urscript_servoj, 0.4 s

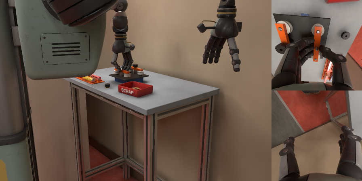R joints 118 -6 -117 72 -70 36 78, 563 61 183, 0 0 -100, 0 100 0, 126, tips 0 -75 145, 23 74 147, 0 74 147, -23 74 147. L joints 11 111 -34 107 -63 13 124, 341 589 73, 1 -1 -100, -93 -36 0, 10, tips 0 14 143, 23 -14 146, 0 -14 146, -23 -13 146. Torso joints 728. Base. Camera 24 -720 353, 27 92 -28, 96 -29 -1
servoj([2.0630, -0.1054, -2.0472, 1.2588, -1.2144, 0.6238, 1.3590]) # right
rq_move(0) # right
set_thumb([0.000, -0.075, 0.145]) # right
set_index([0.023, 0.074, 0.147]) # right
set_middle([0.000, 0.074, 0.147]) # right
set_ring([-0.023, 0.074, 0.147]) # right
servoj([0.1880, 1.9293, -0.5891, 1.8735, -1.0911, 0.2269, 2.1574]) # left
rq_move(235) # left
set_thumb([0.000, 0.014, 0.143]) # left
set_index([0.023, -0.014, 0.146]) # left
set_middle([0.000, -0.014, 0.146]) # left
set_ring([-0.023, -0.013, 0.146]) # left
set_torso([0.728])
set_base([0.000, 0.000, 0.0000])

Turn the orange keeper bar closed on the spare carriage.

servoj([2.0628, -0.1059, -2.0477, 1.2576, -1.2144, 0.6245, 1.3583]) # right
servoj([0.1853, 1.9260, -0.5835, 1.8711, -1.0939, 0.2267, 2.1604]) # left
rq_move(230) # left
set_thumb([0.000, 0.015, 0.143]) # left
set_index([0.023, -0.015, 0.146]) # left
set_middle([0.000, -0.015, 0.146]) # left
set_ring([-0.023, -0.014, 0.146]) # left
set_base([0.000, 0.000, 0.0004])
